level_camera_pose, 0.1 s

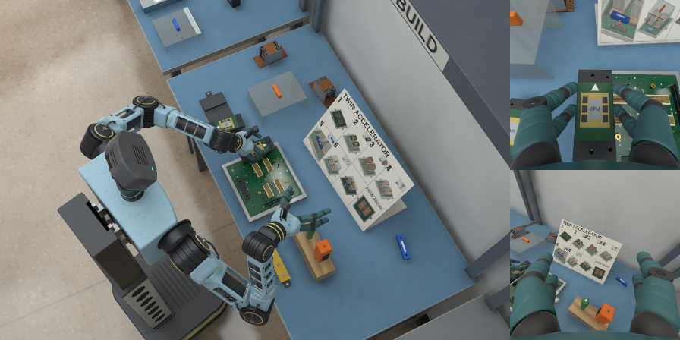R 138 1617 612, 64 37 68, 77 -21 -60, 112, tips 19 -66 131, 19 66 131, -19 66 131, -19 -66 131. L 0 1951 969, 58 77 28, 43 0 -90, 45, tips 19 31 131, 19 -31 131, -19 -34 131, -19 34 131. Base. Camera 2907, -1 91 41, 100 1 0
R535904403564537568577479440112t500500500i500500500m500500500r500500500 L500988492558577528543500410045t500500500i500500500m500500500r500500500 B500500500

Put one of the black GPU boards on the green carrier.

L507990482558577527543500410045m500523495r500478495
